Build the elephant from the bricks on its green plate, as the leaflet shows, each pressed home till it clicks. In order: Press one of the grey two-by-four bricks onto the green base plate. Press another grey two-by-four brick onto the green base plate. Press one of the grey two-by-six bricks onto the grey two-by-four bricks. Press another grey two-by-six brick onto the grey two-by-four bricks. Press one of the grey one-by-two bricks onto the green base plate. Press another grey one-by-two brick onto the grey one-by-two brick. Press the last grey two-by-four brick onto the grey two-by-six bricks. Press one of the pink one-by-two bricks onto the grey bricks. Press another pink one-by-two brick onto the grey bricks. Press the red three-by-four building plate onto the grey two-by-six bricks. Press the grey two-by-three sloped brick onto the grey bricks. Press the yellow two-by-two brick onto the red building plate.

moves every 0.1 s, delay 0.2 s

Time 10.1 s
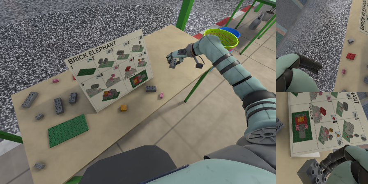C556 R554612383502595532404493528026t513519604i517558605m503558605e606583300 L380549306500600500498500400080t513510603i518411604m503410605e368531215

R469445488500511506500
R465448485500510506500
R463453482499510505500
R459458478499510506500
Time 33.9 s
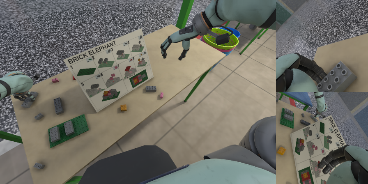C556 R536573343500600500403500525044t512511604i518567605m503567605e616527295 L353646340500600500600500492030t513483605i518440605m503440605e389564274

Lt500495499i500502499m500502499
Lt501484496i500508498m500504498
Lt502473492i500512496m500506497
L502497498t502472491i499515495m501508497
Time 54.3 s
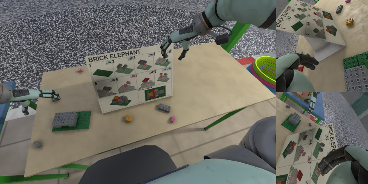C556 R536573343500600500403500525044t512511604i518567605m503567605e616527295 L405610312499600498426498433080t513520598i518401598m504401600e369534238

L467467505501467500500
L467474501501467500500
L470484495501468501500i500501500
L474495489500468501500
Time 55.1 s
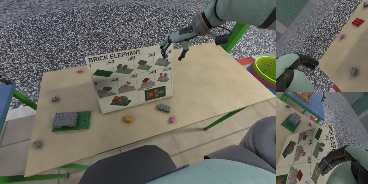C556 R536573344500600500403500525044t512511604i518567605m503567605e616527296 L379597309500600499522499403080t513520598i518401598m504401600e370524219

L510544463501471501500
L514546464501475501500
L517546466500478500500e496516525
L517544468500480500500e496520529
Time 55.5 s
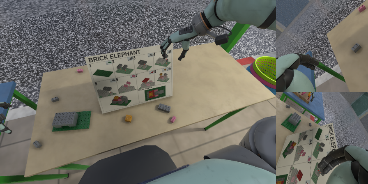C556 R536573344500600500403500525044t512511604i518567605m503567605e616527296 L382614295499600499557500418080t513520598i518401598m504401600e369527219

L515537474501484500500e497521527
L512528480501489500500e498522520
L507515489500494500500e499514511
L502504496e500505504
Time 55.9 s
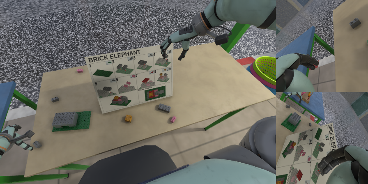C556 R536573343500600500403500525044t512511604i518567605m503567605e616527295 L389633282499600501578501437080t513520598i518401598m504401600e367538231

Le501501501
hold
hold
hold
Lt500499501i499501501m500506501
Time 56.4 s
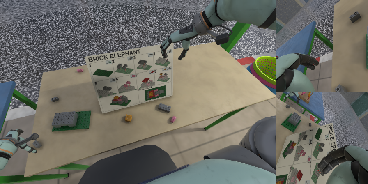C556 R536573343500600500403500525044t512511604i518567605m503567605e616527296 L390634281499600500579501439080t513520598i518401598m504401600e367539232

Lt501497503i498504503m499528500
Lt501493505i496508505m500554483
Lt500492505i496509505m501554466
Lm503533467
Lm502512477
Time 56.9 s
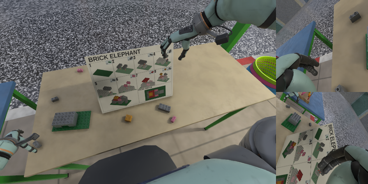C556 R536573343500600500403500525044t512511604i518567605m503567605e616527295 L390634281499600500579501439080t513516601i515406602m502442594e367539232

Lt500498501
Lm500501495
L501501499t500497501i500507501
L501515498500499499500t500491502i500513502
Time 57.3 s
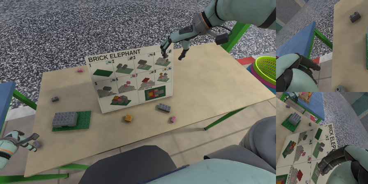C556 R536573343500600500403500525044t512511604i518567605m503567605e616527295 L390634281499600500579501439062t513512603i513411604m505463564e367539232

L500528498t500488501i500516501
L500527499t500488500i500513500e500525507
L500519499t500496500i500504500e500522500
L500509498t500496500i500505500
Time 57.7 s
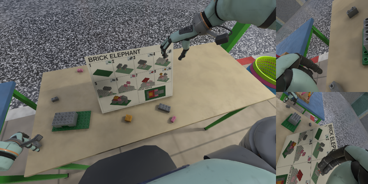C556 R536573343500600500403500525044t512511604i518567605m503567605e616527296 L390643281500600500580500439044t513501605i513425605m505463562e367547236

Lt500494500i500505500
L500499499t500496500i500505500
Lt500496500i500505500
Lt500496500i500505500
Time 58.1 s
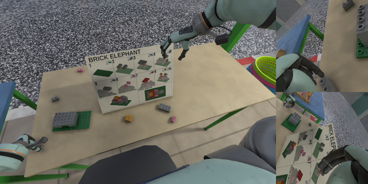C556 R536573343500600500403500525044t512511604i518567605m503567605e616527296 L390647281500600500580500440037t513496605i513431605m505463562e367549235

Li500505500
Lt500496500i500505500
Lt500496500i500505500
Lt500495500i500505500
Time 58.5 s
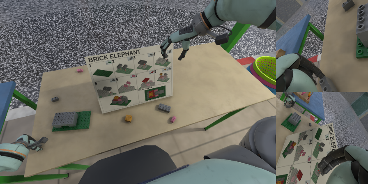C556 R536573343500600500403500525044t512511604i518567605m503567605e616527295 L390647281500600500580500440028t513491605i513438605m505463562e367549235

Lt500495500i500505500
Lt500495500i500505500
Lt500495500i500505500
Lt500498499i500503499
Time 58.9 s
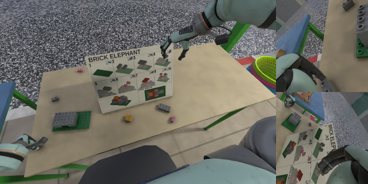C556 R536573343500600500403500525044t512511604i518567605m503567605e616527296 L390647281500600500580500440020t513486605i513443606m505463562e367549235

Lt500491498i501508497m500500499
Lt501485497i502514495m500500497
L501496501t501483497i502515495
L507483510500504500500t501483497m500500497
L514469520500508500500i502515495m500500497
